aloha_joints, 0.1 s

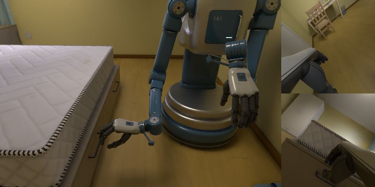R joints -3 12 1 86 -70 -80 100, 560 -632 284, 13 -69 -72, 2 -72 69, 25, tips 22 45 176, 30 89 178, 6 92 177, -18 93 173, -39 96 155. L joints 17 -6 -38 119 -17 -106 30, 599 -60 527, 0 0 -100, -100 0 0, 136, tips 21 15 175, 30 -148 177, 6 -149 178, -18 -150 173, -40 -147 146. Torso joints 22. Camera 1290 -425 996, -88 -3 -48, -4 100 0
[0.303, -0.108, -0.656, 2.080, -0.304, -1.850, 0.519, 1.00, 0.021, 0.015, 0.175, 0.030, -0.148, 0.177, 0.006, -0.149, 0.178, -0.018, -0.150, 0.173, -0.040, -0.147, 0.146, -0.056, 0.214, 0.020, 1.497, -1.221, -1.402, 1.753, 0.18, 0.022, 0.045, 0.176, 0.030, 0.089, 0.178, 0.006, 0.092, 0.177, -0.018, 0.093, 0.173, -0.039, 0.096, 0.155, 0.022]

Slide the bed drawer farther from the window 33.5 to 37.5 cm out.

[0.303, -0.108, -0.655, 2.080, -0.303, -1.852, 0.518, 1.00, 0.021, 0.015, 0.175, 0.030, -0.148, 0.177, 0.006, -0.149, 0.178, -0.018, -0.150, 0.173, -0.040, -0.147, 0.146, -0.029, 0.211, 0.020, 1.413, -1.236, -1.402, 1.814, 0.23, 0.022, 0.040, 0.176, 0.030, 0.092, 0.178, 0.006, 0.093, 0.178, -0.018, 0.093, 0.173, -0.039, 0.097, 0.155, 0.021]
